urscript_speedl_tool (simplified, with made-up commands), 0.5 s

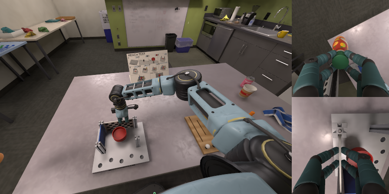R -130 555 352, 0 100 -1, 18 -1 -98, 0, tips 19 -9 130, 19 8 131, -19 8 131, -19 -9 130. L -611 279 108, 0 100 0, 28 0 96, 16, tips 19 16 130, 19 -16 130, -19 -13 130, -19 12 130. Base. Camera 1425, 0 71 71, 100 0 0

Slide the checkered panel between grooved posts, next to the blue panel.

right: speedl(in_tool([0.007, 0.002, -0.048, 0.02, 0.01, -0.02]), a=5)
right: rq_move(219)
right: set_thumb([0.000, -0.019, 0.004])
right: set_index([0.000, 0.025, 0.005])
right: set_middle([0.000, 0.025, 0.005])
right: set_ring([0.000, -0.021, 0.005])
left: speedl(in_tool([0.000, 0.000, 0.000, 0.00, 0.00, 0.00]), a=5)
left: rq_move(254)
left: set_thumb([0.000, 0.000, 0.000])
left: set_index([0.000, 0.000, 0.000])
left: set_middle([0.000, 0.000, 0.000])
left: set_ring([0.000, 0.000, -0.002])
set_base([0.000, 0.000, 0.000])
